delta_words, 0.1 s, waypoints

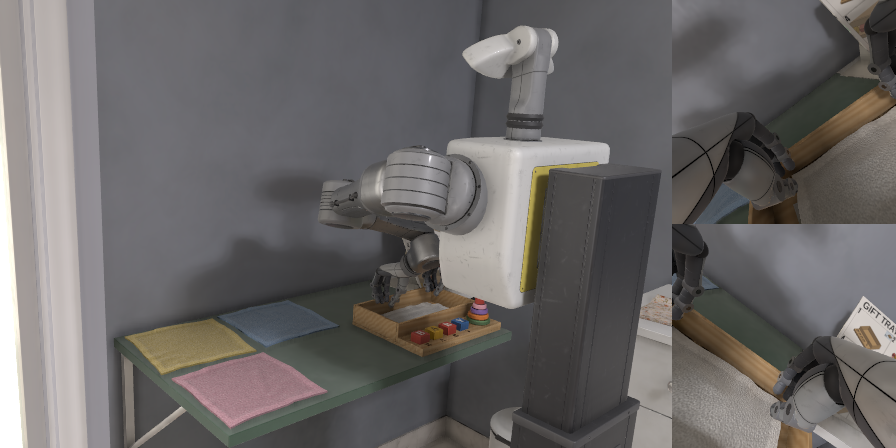R 321 594 1818, -13 98 16, -63 -20 75, 10, tips 16 38 134, 25 64 135, 7 64 135, -11 64 131. L 174 594 1700, -13 98 16, 62 21 -75, 10, tips 16 -37 134, 25 -64 135, 7 -64 135, -12 -64 132. Base. Camera 669, 1 22 98, 100 -4 0

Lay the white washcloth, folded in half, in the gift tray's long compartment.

R down 4 tipaway 0t500500500i500500500m500500500r500500500 L right 1 down 4 away 1 tipaway 0t500500500i500500500m500500501r500500500 B500500499
